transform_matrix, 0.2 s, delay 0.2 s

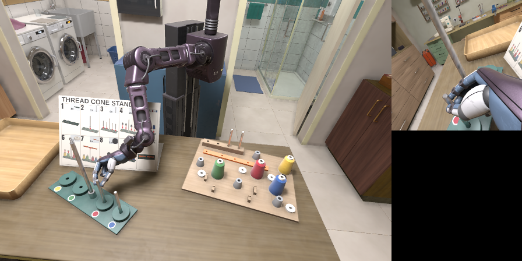R 133 -752 969, 38 -80 -47, -92 -36 -14, 5, tips 13 30 105, 20 47 106, 5 47 105, -8 35 49, -18 34 45. Base. Camera 584 -936 1516, -41 67 -61, 82 57 7
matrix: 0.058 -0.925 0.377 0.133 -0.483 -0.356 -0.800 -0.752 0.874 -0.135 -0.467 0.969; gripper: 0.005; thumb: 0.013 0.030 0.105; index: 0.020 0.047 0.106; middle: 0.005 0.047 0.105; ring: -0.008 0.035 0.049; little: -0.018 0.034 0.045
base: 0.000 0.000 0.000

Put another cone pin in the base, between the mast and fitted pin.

matrix: 0.058 -0.925 0.377 0.134 -0.483 -0.356 -0.800 -0.755 0.874 -0.135 -0.467 0.967; gripper: 0.000; thumb: 0.014 0.037 0.103; index: 0.019 0.042 0.104; middle: 0.005 0.045 0.104; little: -0.017 0.035 0.045
